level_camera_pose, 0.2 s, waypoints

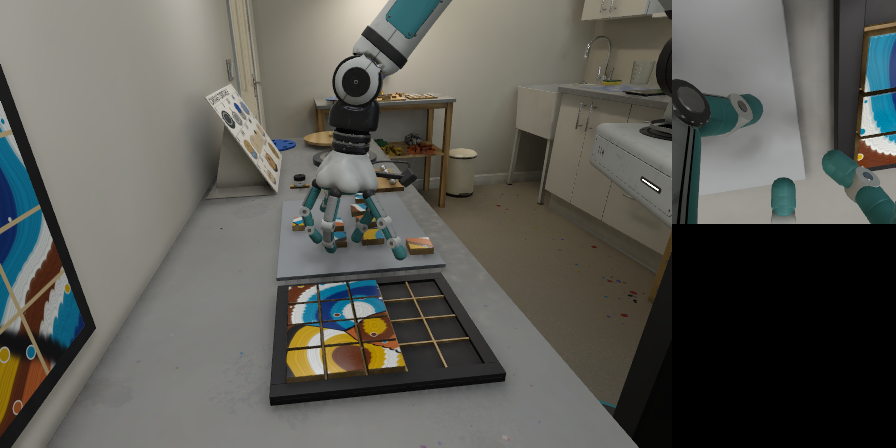R -6 296 599, -15 99 -7, -83 -16 -54, 55, tips 0 -36 146, 112 -36 130, 21 29 146, -21 29 147, -113 -37 129. Camera 364, -2 41 91, 100 4 0
R499574400485599493417484446055t500500500i500500500m500500500r500500500l500500500

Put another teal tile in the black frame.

R492573415490599496439490421055m500501500l501500501
